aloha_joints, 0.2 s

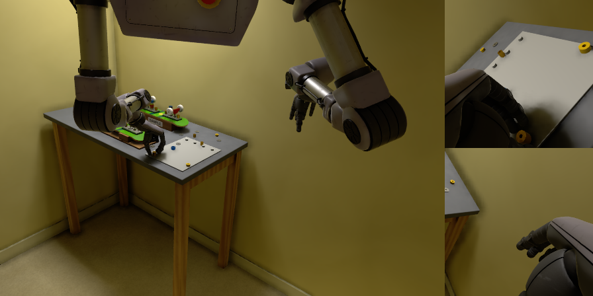R joints -36 30 139 9 -65 24, 306 -329 1006, 0 0 -100, 100 0 0, 96, tips 15 -12 123, 26 105 124, 5 106 125, -16 106 122, -40 102 103. L joints -13 -1 99 28 -61 -54, 357 187 806, 0 0 -100, -70 71 0, 22, tips 15 -29 125, 22 -65 125, 5 -66 125, -11 -41 66, -27 -37 59. Torso joints 764. Base. Camera -693 -130 1348, 90 4 -43, 9 -99 8
[-0.230, -0.019, 1.727, 0.489, -1.071, -0.943, 0.23, 0.015, -0.029, 0.125, 0.022, -0.065, 0.125, 0.005, -0.066, 0.125, -0.011, -0.041, 0.066, -0.027, -0.037, 0.059, -0.622, 0.517, 2.429, 0.163, -1.128, 0.426, 1.00, 0.015, -0.012, 0.123, 0.026, 0.105, 0.124, 0.005, 0.106, 0.125, -0.016, 0.106, 0.122, -0.040, 0.102, 0.103, 0.764, 0.000, 0.000, 0.000]

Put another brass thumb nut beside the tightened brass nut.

[-0.229, -0.019, 1.721, 0.489, -1.064, -0.946, 0.23, 0.015, -0.029, 0.125, 0.022, -0.065, 0.125, 0.005, -0.066, 0.125, -0.012, -0.040, 0.065, -0.027, -0.037, 0.060, -0.622, 0.517, 2.429, 0.164, -1.128, 0.426, 1.00, 0.015, -0.012, 0.123, 0.026, 0.105, 0.124, 0.005, 0.106, 0.125, -0.016, 0.106, 0.122, -0.040, 0.102, 0.103, 0.764, 0.000, 0.000, 0.000]
